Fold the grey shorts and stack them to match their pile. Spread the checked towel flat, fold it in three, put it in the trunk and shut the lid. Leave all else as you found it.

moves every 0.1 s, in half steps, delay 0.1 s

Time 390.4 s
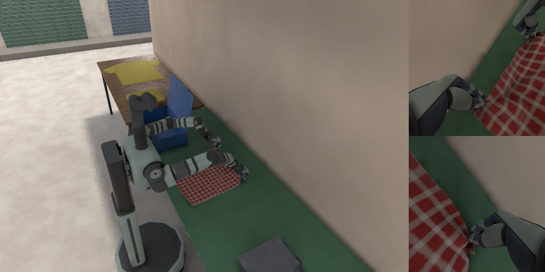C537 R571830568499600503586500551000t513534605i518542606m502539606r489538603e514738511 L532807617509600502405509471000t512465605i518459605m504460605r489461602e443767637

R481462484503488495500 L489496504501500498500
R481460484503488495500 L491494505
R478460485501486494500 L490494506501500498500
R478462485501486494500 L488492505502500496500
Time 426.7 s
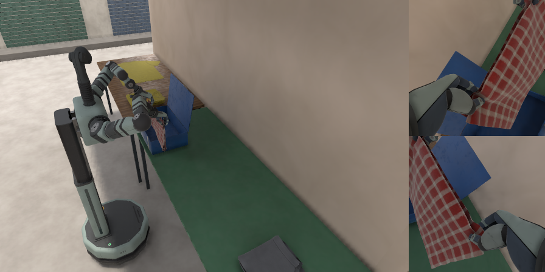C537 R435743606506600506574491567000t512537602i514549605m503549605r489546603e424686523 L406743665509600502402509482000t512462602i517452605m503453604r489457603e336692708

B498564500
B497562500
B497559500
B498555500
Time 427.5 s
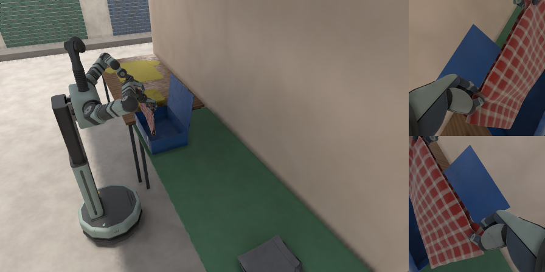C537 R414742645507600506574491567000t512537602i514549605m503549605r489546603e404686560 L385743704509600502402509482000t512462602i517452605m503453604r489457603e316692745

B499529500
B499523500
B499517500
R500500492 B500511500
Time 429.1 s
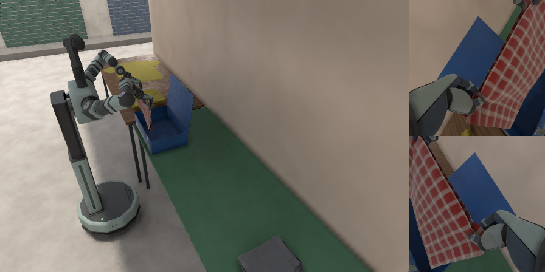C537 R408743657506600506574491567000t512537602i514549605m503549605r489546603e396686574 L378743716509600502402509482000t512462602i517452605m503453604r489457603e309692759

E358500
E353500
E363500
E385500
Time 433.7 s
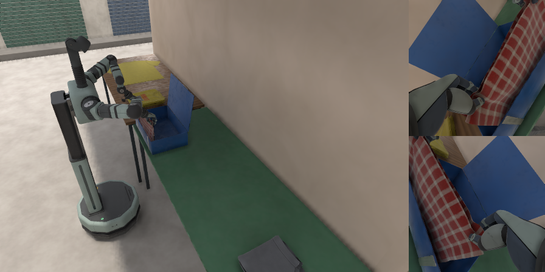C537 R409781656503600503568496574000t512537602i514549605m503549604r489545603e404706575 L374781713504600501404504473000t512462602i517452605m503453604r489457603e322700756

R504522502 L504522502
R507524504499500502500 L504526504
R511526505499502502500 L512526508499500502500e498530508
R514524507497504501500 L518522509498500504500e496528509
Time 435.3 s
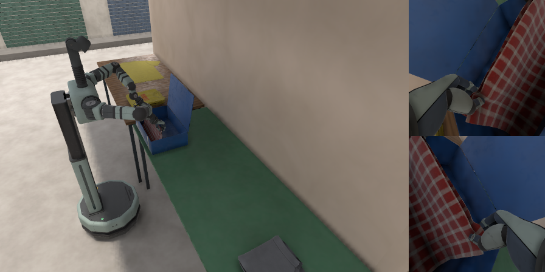C537 R424801664497600498574503568000t512537602i514549605m503549604r489545603e408718588 L392802721497600500404497472000t512462602i517452605m503453604r489457603e328715755

R520524510 L522524513
R520522510497504501500 L522524511499500502500
R518524509 L522524511
R520524510499504502500 L522524513
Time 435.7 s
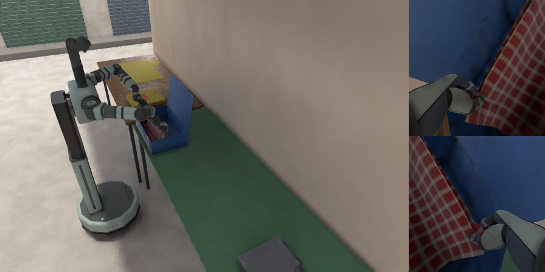C537 R428806666496600497575505566000t512537602i514549605m503549604r489545603e408720591 L396806723495600499404495472000t512462602i517452605m503453604r489457603e330717754

R520524510 L523524511499500502500
R520524510499504502500 L523522511e514522489
R518524509 L522524511e513526487
R520522510498504499500 L522524511499500502500
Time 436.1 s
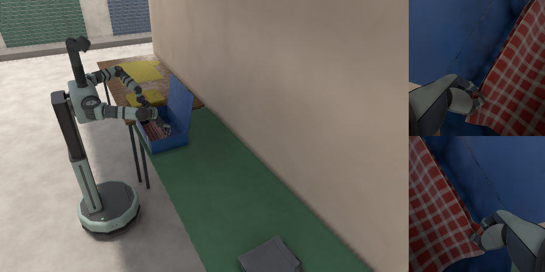C537 R433812668495600496577507564000t512537602i514549605m503549604r489545603e408724597 L402812727494600498404494472000t512462602i517452605m503453604r489457603e333722751

R520522510 L522522511
R520524510499502502500 L522522513
R518524509499504502500 L522524513501500503500
R520524510499504502500 L523524511
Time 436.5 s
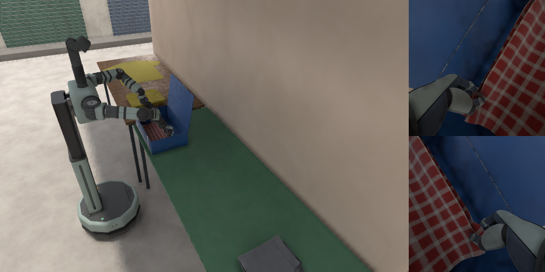C537 R438818671494600495578508562000t512537602i514549605m503549604r489545603e408727602 L407818729493600498404492472000t512462602i517452605m503453604r489457603e337726748

R520522510 L523522511
R518522509499502502500e494528530 L523522512499500502500
R518520509499504502500e492526525 L521520512
R514520507 L518520509
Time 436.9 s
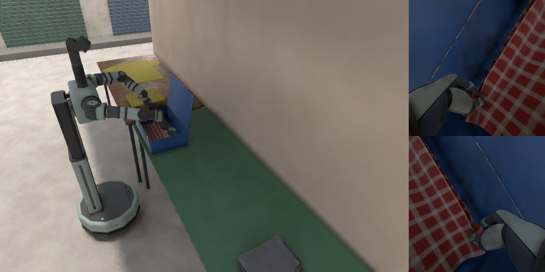C537 R442822673493600495579509561000t512537602i514549605m503549604r489545603e407731606 L412822731491600497404491472000t512462602i517452605m503453604r489457603e339729745

R513514506498502499500 L514514507500500500500
R509510504 L509510504
L504504502
hold
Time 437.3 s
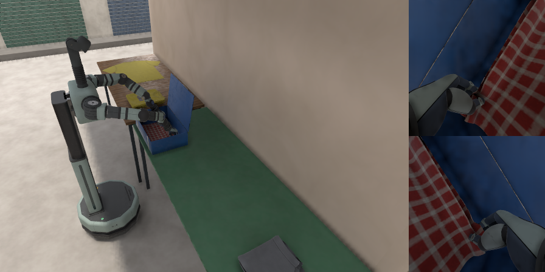C537 R445826674492599494580510559000t512537602i514549605m503549604r489545603e405734610 L416826733490599497405490472000t512462602i517452605m503453604r489457603e342732741

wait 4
R499498497
hold
hold
hold
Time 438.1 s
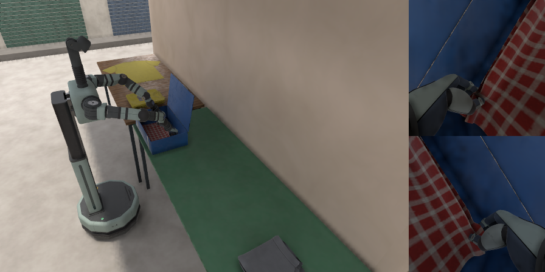C537 R445826674492599494580510559000t512537602i514549605m503549604r489545603e405734610 L416826733490599497405490472000t512462602i517452605m503453604r489457603e342732741

R503502499500502500500 L501502503
R508506502 L506506505
R509508504 L509508504500498500500
R509508504500502500500 L509508504
R509508504 L509508504
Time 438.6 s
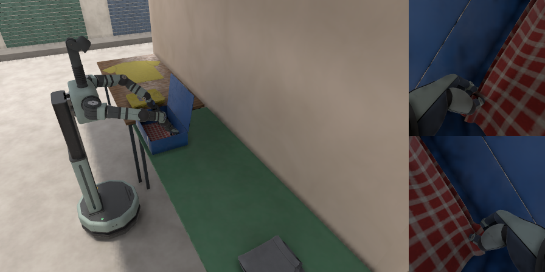C537 R447827675492599494581510558000t512537602i514549605m503549604r489545603e405735612 L417828734490599497405490471000t512462602i517452605m503453604r489457603e343734739

R507506504 L509506504500498500500
R504504502 L504504502
hold
hold
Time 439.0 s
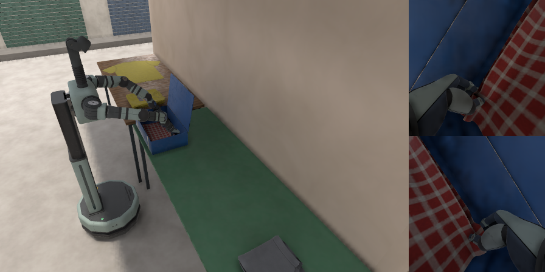C537 R449829676492599494581510558000t512537602i514549605m503549605r489545603e404737615 L420829735490599497405490470000t512462602i517452605m503453604r489457603e344736737

hold
hold
Rt503519491i503486495m500494498 L497498501t503483492i500513495m500505498
R500498500t503517492i503487495m500495498 L499498502t503486494i500512496m500504499
R502498501501502498500t502512495i502489496m500496498r500500499 L502500501501500498500t502491496i499509497m500503499r500499500
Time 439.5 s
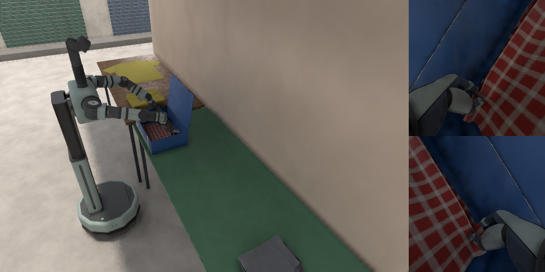C537 R449829676492599494581510558000t514537603i517549605m503549605r489545603e404737615 L420829735490599497405490470000t513462602i519452605m503453605r489457603e344736737

Rt500501500i500496499m500499500r500503499 L502500501t500501500i499503499m501500500r500496500
R500498500t499491502i500502500m500502500r500506499 L500498500501498498500t500510502i499497500m500496501r501494500
R502498501503500499500i500501500m500501500r500504500 L500498500502498496500t500508502i500499500m500498500r500495500
R502496501504502497500t499488501i500505500m500505500r500506500 L500498500t500511502i500495500m500495500r500494500
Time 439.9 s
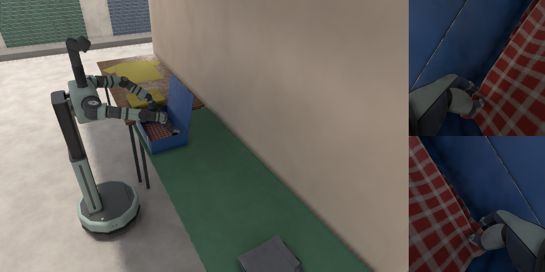C537 R450829676493600495582509557006t513531604i518550605m503550605r489550602e404738615 L421829736492600497405491469006t512469604i518451605m503451605r490452602e344736737

Rt499496500i500501500m500501500r500501500 L500496500t500504501i500499500m500498500r500497500
R498494499t500496500i500503500m500504500r500504500 L500494500501498498500t500505500i500496500m500495500r500495500
R498490499501500498500t500499500m500501500r500502500 L500490500502498496500t500501500i500499500m500499500r500498500
R500480500502500496500t500495500i500505500m500505500r500505500 L500480500502500496500t500504500i500496500m500496500r500495500
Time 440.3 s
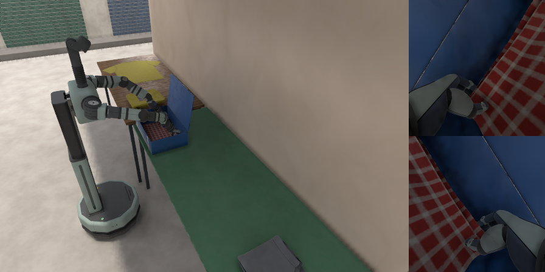C537 R450828677494600496582507556015t513525604i518553605m503553605r489554602e404737614 L421829736493600498405493468015t512475605i518447605m503447605r489447602e344736737

R500470500502500496500t500498500i500502500m500501500r500502500 L498470499t500501500i500499500m500499500r500499500
R498468499502500496500t500496500i500504500m500504500r500504500 L496468498500500496500t500504500i500496500m500496500r500496500
R496468498t500498500i500501500m500502500r500502500 L496468498t500501500i500499500m500499500r500499500
R495470497501498498500t500498500i500502500m500503500r500502500 L496470500501502498500t500503500i500496500m500497500r500497500
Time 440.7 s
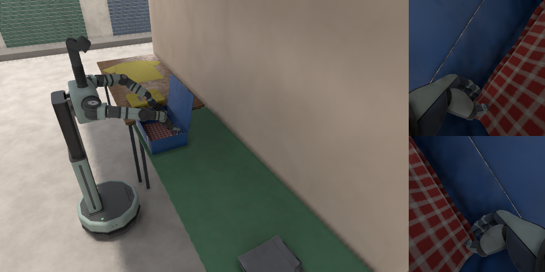C537 R451823677496600497582505556023t512522604i518557605m503557605r489558602e405733612 L421823736496600498405496469021t512477605i518444605m503444605r489443602e343731740

R495470497502498496500 L496470498501502498500t500501500i500499500m500499500r500499500
R496476496t500499500 L495474497502502496500t500502500i500498500m500498500r500498500e492492512
R496476496503498499500 L495476497
R495480497503498499500 L493482496
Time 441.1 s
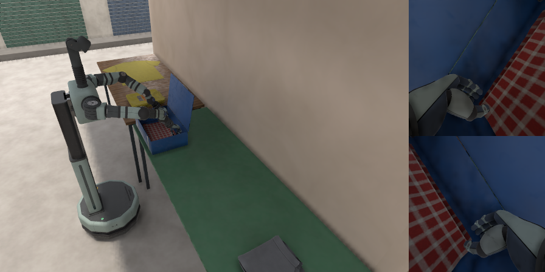C537 R450818676498600498582503557025t512521604i518558605m503559605r489558602e406730609 L421818736498600499405498470024t512479605i518442605m503442605r489442603e342728742

R496484498501500498500 L495486497
L496492498501500498500
L498496499
hold
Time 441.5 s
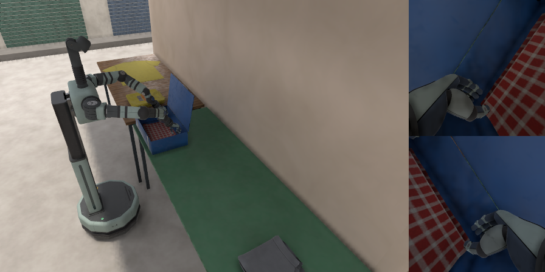C537 R450815676498600499582502558025t512521604i518558605m503559605r489558602e407728608 L420816736498600500405498470025t512479605i518442605m503442605r489441603e341727744

R496498498
hold
R496494498t500499500i500501500r500501500 L496496498
R495482497501500498500 L496482496
R493462496501498498500i500501500m500501500e503484484 L491462496499500497500
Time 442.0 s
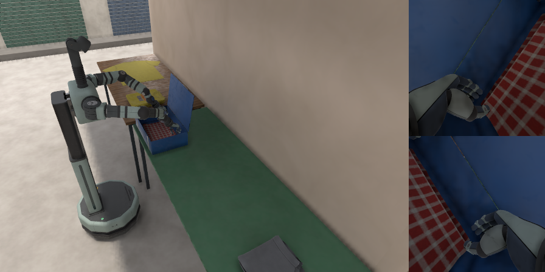C537 R449814676499600499582502558026t512520604i518559605m503559605r489559602e407727607 L420814735498600500405498470025t512479605i518442605m503442605r489441603e340726744

R489434495502498496500e505468476 L483438494500500496500
R487416496503498495500t500498500i500501500m500502500r500502500e507454472 L477422493502500496500
R487406498504498496500e501450476 L472414493502500496500
R491404500504498496500i500502500e501450480 L464416496
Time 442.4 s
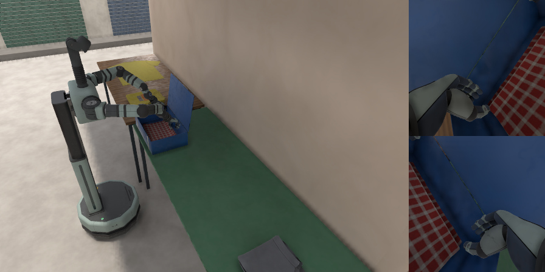C537 R448798676502600501581498559028t512519604i518560605m503560605r489561602e408718600 L416800734501600501405502470025t512479605i518442605m503442605r489441603e335716750

R495404502503500495500t501498500i500502500m500501500r500501500e498454486 L459420502
R496410503503500495500i500502500m500501500r500501500 L454426507
R496426503 L459440506
R497448501501500498500t500499500 L469458505
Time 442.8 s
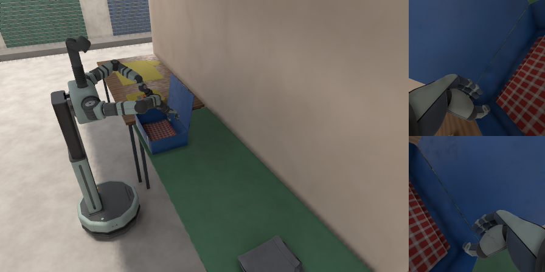C537 R447780676505600504580494559032t513517604i518562605m503561605r489562602e408709597 L408784735502600501405502470025t512479605i518442605m503442605r489441603e326706755

R498472499 L484478501
L494494499
hold
hold
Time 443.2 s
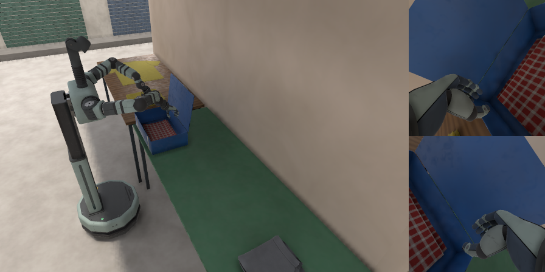C537 R447776676506600504580493559032t513517604i518562605m503562605r489562602e407707597 L406782736501600501405502470025t512479605i518442605m503442605r489441603e324705756

L498498499
hold
hold
R496500498
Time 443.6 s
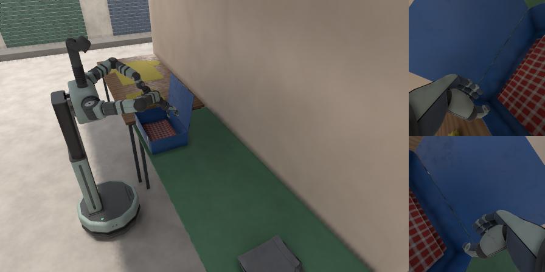C537 R447777676506600503580493559032t513517604i518562605m503562605r489562602e407707597 L406782736501600501405502470025t512479605i518442605m503442605r489441603e324705756

hold
hold
R498498499
hold
R498488499503500499500t500499500i500501500m500501500r500501500 L492496503
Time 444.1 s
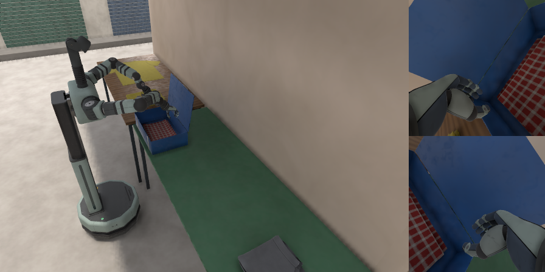C537 R447777676505600503580494559032t513517604i518562605m503562605r489562602e407707597 L406782736501600501405502470025t512479605i518442605m503442605r489441603e324705756

R500470500 L482492509501500498500
R501450503502500496500t500498500i500502500m500502500r500502500 L471486514
R502434505503500495500i500501500 L461482521499498497500e458502522
R506422505503500495500t500498500i500502500m501502500r500502500 L451482527499498497500
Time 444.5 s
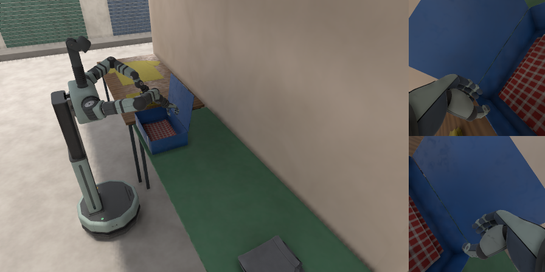C537 R447770677507600505580491559035t513516604i518563605m503563605r489563602e407704596 L402780738502600501405502470025t512479605i518442605m503442605r489441603e321704758

R513412509504500496500 L447482532502498496500
R517408511504500496500t500497500i500503500m500503500r500503500e492468512 L445486531
R522408511503500495500i500502500e490470515 L446492529501498498500
R525404512502500496500t500497500i500503500m500503500r501503500e488464525 L445496526499498497500
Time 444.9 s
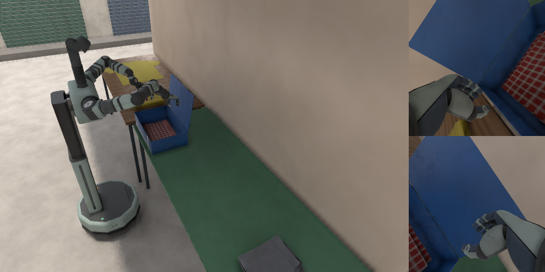C537 R452749679511599508580486559040t513513604i518566605m503566605r489566602e404695597 L390777746505600502405505469025t512479605i518442605m503442605r489441603e305704764

R530398517502500496500e484460537 L446498524501498498500
R535400519t500497500i500503500m500503500r500503500 L446498524501496498500
R540410522504500497500t500497500r500503500 L446500524
R545432522i500502500m500502500 L443500525501498498500
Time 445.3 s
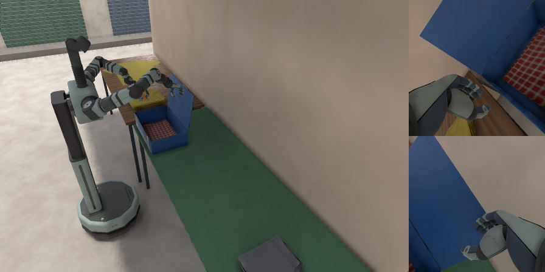C537 R458731683513599509579485559045t512510604i518569605m503569605r490569602e402688603 L380777751506600502406507467025t512479605i518442605m503442605r489441603e294706766

R548460524t500498500i500502500m500502500r500502500 L436500526501498498500
R548484521497502501500t500498500m500502500r500502500 L436504526501496498500
R542498519 L442508523
R538500514499502502500 L446512520
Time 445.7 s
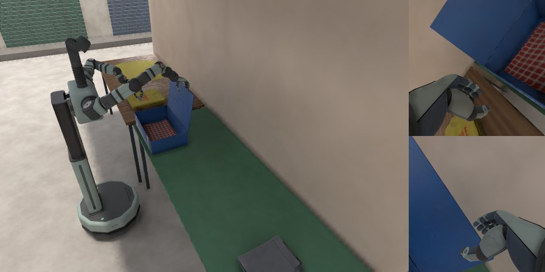C537 R469724689512599508580485559050t512508604i518571605m503571605r490572602e396687623 L365778758508600503407508465025t512479605i518442605m503442605r489441603e274713766

R533500510i500501500e469544603 L454510515
R528488511503500499500e478542572 L462508515501498498500
R518488504e494528530 L471506510
R506496496500500500500e501514507 L484504501
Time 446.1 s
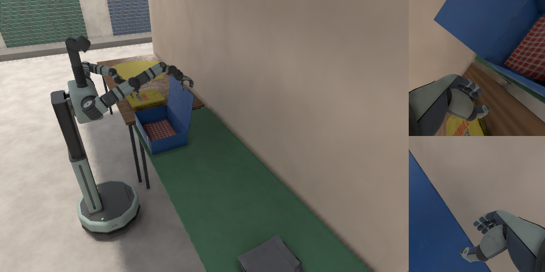C537 R475722693511599508580486559051t512507604i518571605m503571605r490572602e392694637 L357780762508600503407509464025t512479605i518442605m503442605r489441603e263718763

L496500496
hold
hold
L498498499
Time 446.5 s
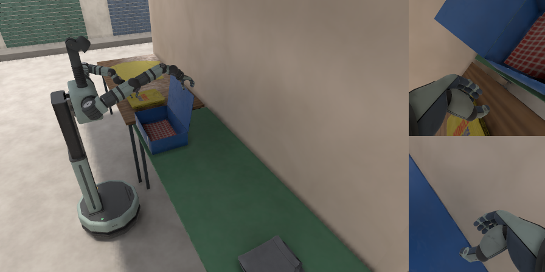C537 R476723692511599508580486559051t512507604i518571605m503571605r490572602e392694637 L357781762508600503407509464025t512479605i518442605m503442605r489441603e263718763

hold
R494502490
hold
R495500491500500500500
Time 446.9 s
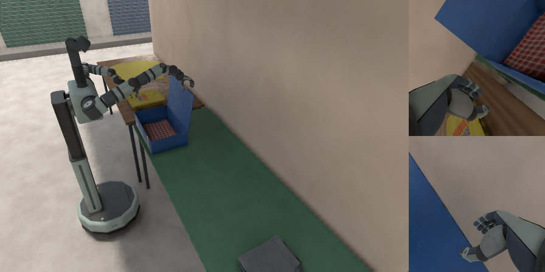C537 R476723692511599508580486559051t512507604i518571605m503571605r490572602e392694637 L356781762508600503407509464025t512479605i518442605m503442605r489441603e263718763

hold
hold
R497506496t500501500i500499500m500499500r500499500
R500512496t500503500i500498500m500498500r500498500
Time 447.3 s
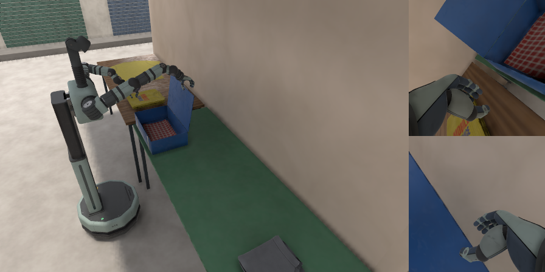C537 R476723692511599508580486559051t512507604i518571605m503571605r490572602e392694637 L357781762508600503407509464025t512479605i518442605m503442605r489441603e263718763

R504520497t500502500i500499500m500499500r500496500
R506526496t501508500i500496500m500498500r500494500
R502528496t500501500i500499500r500499500
R498528495t500503500i500496500m500495500r500497500e508500488
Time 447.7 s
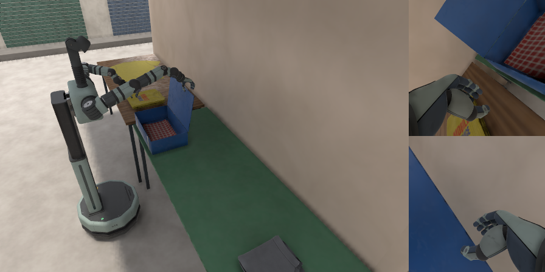C537 R477729693511599508580486559043t513513604i518568605m503569605r490567602e393697637 L357781762508600503407509464025t512479605i518442605m503442605r489441603e263718763

R492528494t500504500i500495500m500495500r500495500e509494482
R491524491t500504500m500495500r500495500
R491518491t500504500i500495500m500495500r500495500
R493510492t500504500i500495500m500495500r500495500
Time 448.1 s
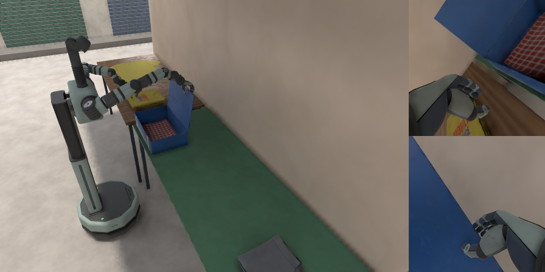C537 R477734692511599508580486559035t513516604i518563605m503563605r490562602e395695633 L356781762508600503407509464025t512479605i518442605m503442605r489441603e263718763

R492504494i500495500m500495500r500495500
Rt500504500i500495500m500495500r500496500
Rt500504500
Rt500502500m500499500
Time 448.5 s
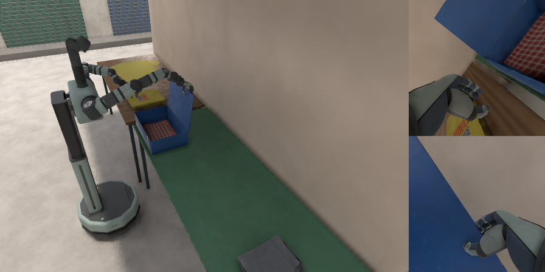C537 R476734692511599508580486559025t513520604i518557605m503557605r490557602e396694631 L357781762508600503407509464025t512479605i518442605m503442605r489441603e263718763

Rt500509498i500494499m500497499r500498500
Rt500502500i500498500m500498500r500499500
Rt500504499i500498499
Rt501510497i499494498m500496499
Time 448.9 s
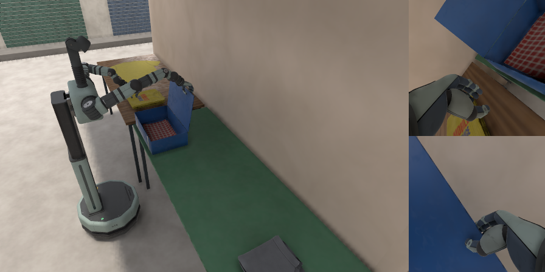C537 R476734692511599508580486559017t513525604i518554605m503555605r490556602e396694631 L357781762508600503407509464025t512479605i518442605m503442605r489441603e263718763

Rt500499500i500501500m500499500
Rt500503500i500498500m500499500
Rt499494502i500504501m500502500
Rm500502500
Ri500503501
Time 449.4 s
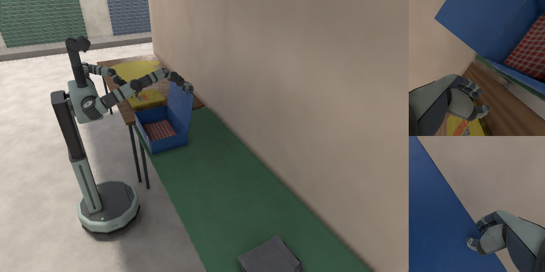C537 R476734692511599508580486559014t513527604i518553605m503554605r490556602e396694631 L357781762508600503407509464025t512479605i518442605m503442605r489441603e263718763

R493500492
R487500489501500498500
R481498484502500496500i500499500r500499500
R475496483504498496500m500499500
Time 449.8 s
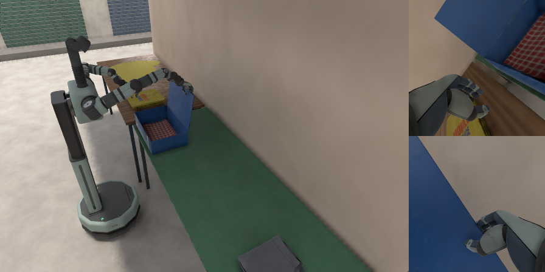C537 R475734692512599508580485559019t513524604i518556605m503555605r490556602e397691625 L357781762508600503407509464025t512479605i518442605m503442605r489441603e263718763

R469494480505498494500
R468494480505498494500
R465494481505498494500e510492447
R464496482505498494500i500498499
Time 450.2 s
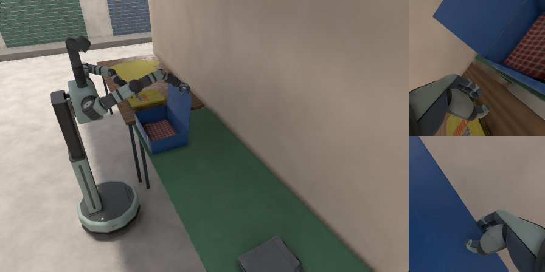C537 R469733688516598512578480559018t512524604i518556606m503554605r490555602e399686612 L357781762508600503407509464025t512479605i518442605m503442605r489441603e263719763

R465498481505498494500
R465498481505498494500
R465500481505498494500i500499500
R466502479505496494500
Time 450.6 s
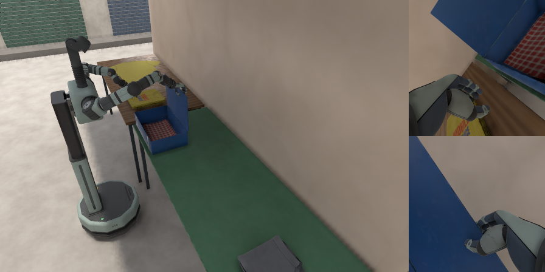C537 R463733686521597516577474559018t512524604i518554605m503554605r490555602e400685603 L357781762508600503407509464025t512479605i518442605m503442605r489441603e263719763

R468502480504498496500
R471502481504498496500i500500501
R476502486504498496500i500501500
R479502488
